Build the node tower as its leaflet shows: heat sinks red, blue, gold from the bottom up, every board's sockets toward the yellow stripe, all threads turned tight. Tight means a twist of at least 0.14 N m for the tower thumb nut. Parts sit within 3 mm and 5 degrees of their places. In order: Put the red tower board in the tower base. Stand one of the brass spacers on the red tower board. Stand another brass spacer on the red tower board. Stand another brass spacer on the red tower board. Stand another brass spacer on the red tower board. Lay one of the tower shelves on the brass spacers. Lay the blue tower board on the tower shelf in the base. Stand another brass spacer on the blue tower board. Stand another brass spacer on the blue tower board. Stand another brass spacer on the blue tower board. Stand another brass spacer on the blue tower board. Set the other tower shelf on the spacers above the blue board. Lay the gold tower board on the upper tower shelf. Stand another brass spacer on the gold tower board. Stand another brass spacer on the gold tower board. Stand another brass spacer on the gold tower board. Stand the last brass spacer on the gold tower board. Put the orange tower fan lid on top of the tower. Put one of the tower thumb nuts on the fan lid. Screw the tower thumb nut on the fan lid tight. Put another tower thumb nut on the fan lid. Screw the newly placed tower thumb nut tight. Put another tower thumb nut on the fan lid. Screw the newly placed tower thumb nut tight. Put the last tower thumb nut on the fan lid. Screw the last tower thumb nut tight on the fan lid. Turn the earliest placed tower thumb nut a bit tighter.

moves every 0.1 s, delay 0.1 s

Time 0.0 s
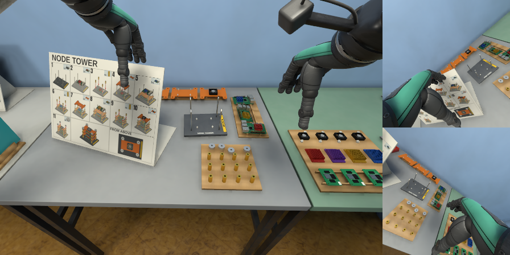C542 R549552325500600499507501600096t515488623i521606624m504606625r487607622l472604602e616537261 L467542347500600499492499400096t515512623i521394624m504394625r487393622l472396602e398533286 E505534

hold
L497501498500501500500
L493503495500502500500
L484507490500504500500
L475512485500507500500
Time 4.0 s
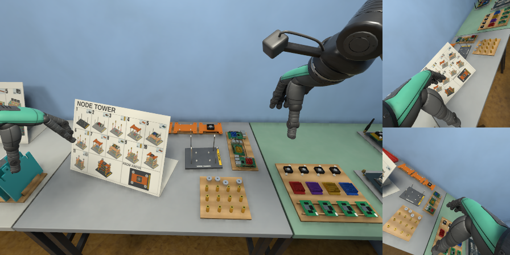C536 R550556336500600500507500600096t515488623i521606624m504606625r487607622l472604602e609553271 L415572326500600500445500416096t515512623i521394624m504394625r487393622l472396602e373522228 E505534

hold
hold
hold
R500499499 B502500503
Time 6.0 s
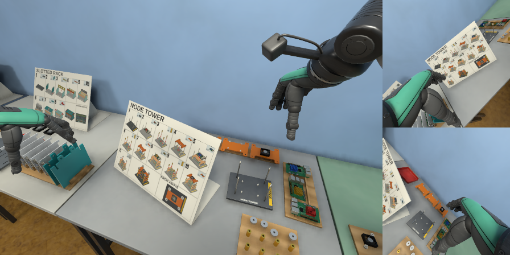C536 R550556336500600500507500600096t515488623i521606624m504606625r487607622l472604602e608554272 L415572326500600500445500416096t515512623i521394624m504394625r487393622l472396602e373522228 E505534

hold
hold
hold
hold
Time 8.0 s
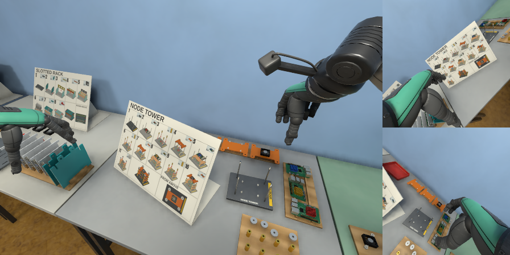C536 R555564335499600499525501597065t515507624i524585626m506588625r490540566l479539559e612554267 L415573326500600500445500416096t515512623i521394624m504394625r487393622l472396602e373522228 E505534

R516527497500519499500t500511500i500495500m500488500
R516527497500520499500t500502500i500494500m500495500
R517527497500520499500t500502500i500497500m500496500
R517527497500519500500
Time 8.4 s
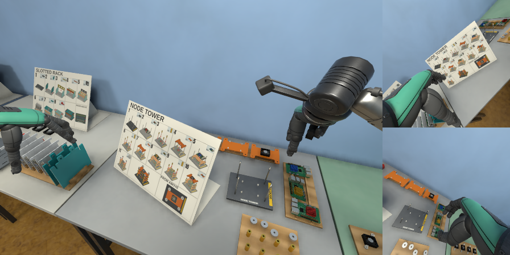C537 R562576334500600499552500586040t515519624i524575626m506574625r490540566l479539559e613557264 L415573326500600500445500416096t515512623i521394624m504394625r487393622l472396602e373522227 E505534

R517528497500519500500t500499500m500499500
R516527498500519499500t500501500i500499500m500499500
R516527498500519499500t500508499i500496499m500496499r500500498l500500499
R516528497500519499500t500502500i500501500m501500500r500500499l500500501
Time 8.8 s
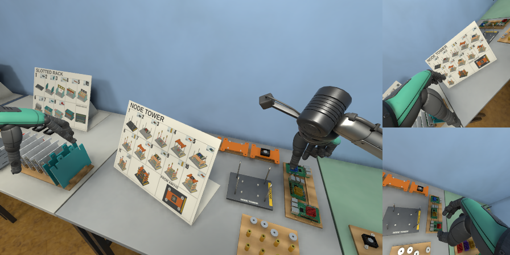C536 R569588333501600499574500567039t515519624i524572626m506573625r490540566l479539559e612562262 L415573326500600500445500416096t515512623i521394624m504394625r487393622l472396602e373522227 E505534

R517528497500519499500i500501500m500501500r500500501l500500501e498507497
R517527497501519499500r500500501e498506498
R517527497501519499500t500499500e499504499
R517527497500519499500e499501501
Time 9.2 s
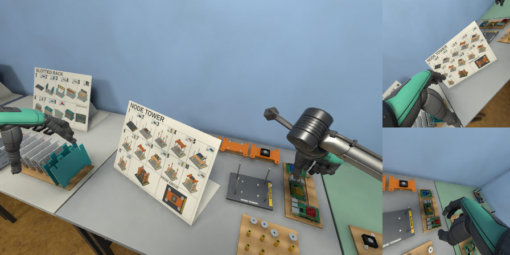C536 R576600332501600500590499544036t515522624i524572625m506572625r490540566l479539560e612565260 L415573326500600500445500416096t515512623i521394624m504394625r487393622l472396602e373522227 E505534

R517526498500519500500e499500502
R516527498501519500500e497502502
R516528497501519499500e496505502
R517527497500519499500e495506502
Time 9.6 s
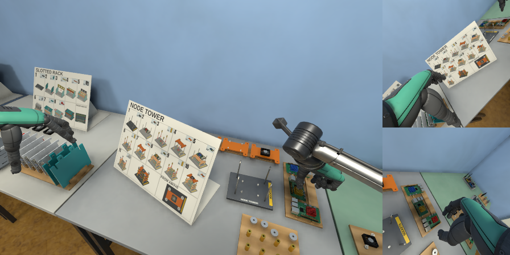C537 R584611331502600500599498516036t515521624i524572625m506573625r490540566l479539560e611566260 L415572326500600500445500416096t515512623i521394624m504394625r487393622l472396602e373522227 E505534

R517527497500519500500e494508502
R516527498500519500500
R516527497501519499500
R515526497501518499500
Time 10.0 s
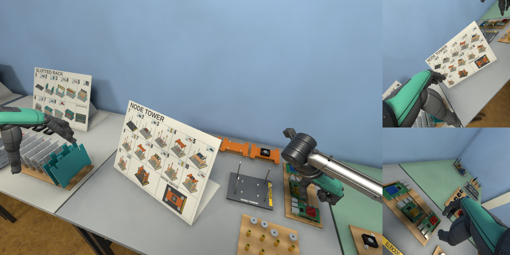C537 R590622330502600499600498491036t515521624i524572625m506573625r490540566l479539560e609569261 L415573326500600500445500416096t515512623i521394624m504394625r487393622l472396602e373522227 E505534

R514525497500516499500
R510522499500511500500
R505518500
R501510500
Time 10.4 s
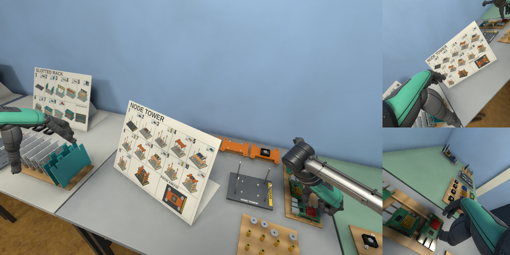C537 R596634329503600499594497465036t515521624i524572625m506573625r490540566l479539560e605574262 L415573326500600500445500416096t515512623i521394624m504394625r487393622l472396602e373522227 E505534

R500504499500500499500
hold
hold
R500501502500501501500
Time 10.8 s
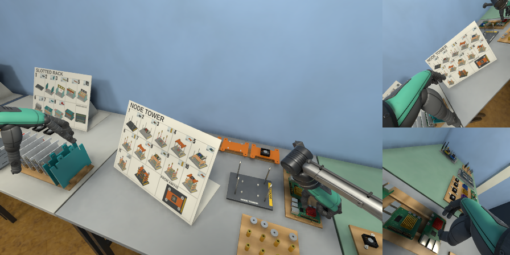C536 R597637329504600499593496465036t515521624i524572625m506573625r490540566l479539560e604575262 L415573326500600500445500416096t515512623i521394624m504394625r487393622l472396602e373522227 E505534

R501503503500503501500
R501508503
R501512502500502500500
R501512501
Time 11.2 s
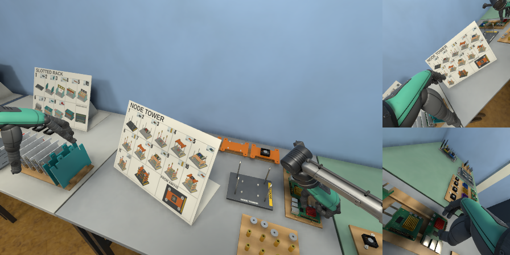C536 R597639330503600499592497462036t515521624i524572625m506573625r490540566l479539560e603575263 L415573326500600500445500416096t515512623i521394624m504394625r487393622l472396602e373522227 E505534

R500509500
hold
R500501500
hold
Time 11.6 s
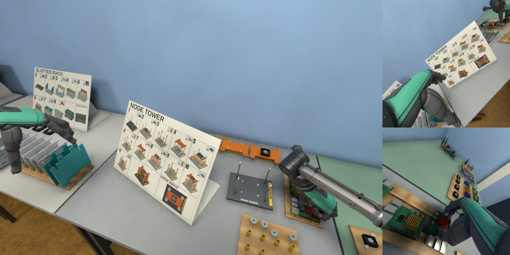C537 R597643330503600499592497461036t515521624i524572625m506573625r490540566l479539560e601577263 L415573326500600500445500416096t515512623i521394624m504394625r487393622l472396602e373522227 E505534

hold
Rt500505500i500495500m500495500
hold
Rt500505500i500495500m500495500
Rt500504500i500495500m500495500
Rt500504500i500495500m500495500
